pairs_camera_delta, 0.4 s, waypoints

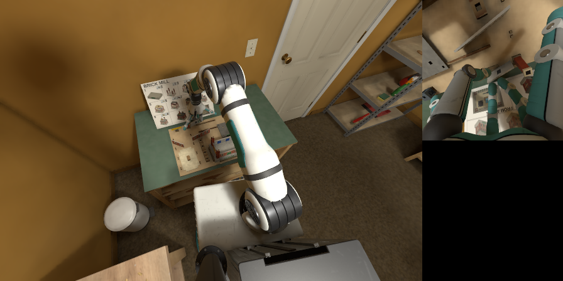R -87 -143 1045, 0 51 86, -54 -72 43, 20, tips 0 -18 146, 113 -37 129, 11 15 147, -11 15 147, -112 -36 130. Base. Camera 920, 0 -51 -86

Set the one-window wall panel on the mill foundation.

position x=-17 y=-4 z=+26 rotation rx=+0.5 ry=-0.3 rz=-0.7 thumb thumb_x=+0 thumb_y=+0 thumb_z=+0 index index_x=+0 index_y=+0 index_z=+0 middle middle_x=+0 middle_y=+0 middle_z=+0 ring ring_x=+0 ring_y=+0 ring_z=+0 little little_x=+0 little_y=+0 little_z=+0 | base forward=+0 left=+0 turn_left=+0.0
